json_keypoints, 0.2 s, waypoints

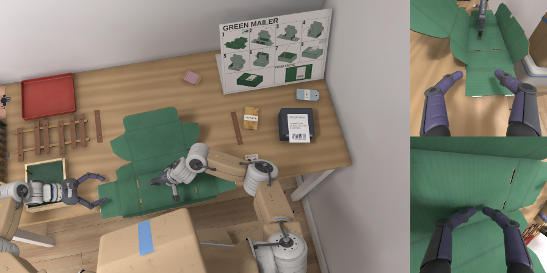R 376 22 22, 13 42 -90, -4 91 42, 11, tips 0 -13 145, 0 15 147. L 378 228 53, 3 -84 -54, -100 -3 0, 60, tips 0 39 146, 0 -38 146. Base. Camera 9 -77 1438, 34 -7 -94, -18 -98 0
{"right": {"points": [359.4, -28.0, 129.7, 376.2, 8.5, 15.5, 374.9, 36.5, 28.5], "thumb": [0.0, -12.7, 144.5], "index": [0.0, 14.7, 146.7]}, "left": {"points": [375.3, 328.3, 118.7, 338.2, 226.4, 53.4, 418.7, 228.9, 53.4], "thumb": [0.0, 38.9, 145.9], "index": [0.0, -38.2, 146.4]}, "base": [0.0, 0.0, 0.000]}

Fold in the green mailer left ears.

{"right": {"points": [358.5, -29.9, 120.2, 375.8, -4.1, 1.3, 373.6, 44.0, 23.2], "thumb": [0.0, -34.9, 150.6], "index": [0.0, 15.1, 146.5]}, "left": {"points": [376.6, 325.3, 115.0, 332.4, 223.1, 49.7, 427.3, 226.0, 50.0], "thumb": [0.0, 49.9, 145.9], "index": [0.0, -49.2, 146.4]}}
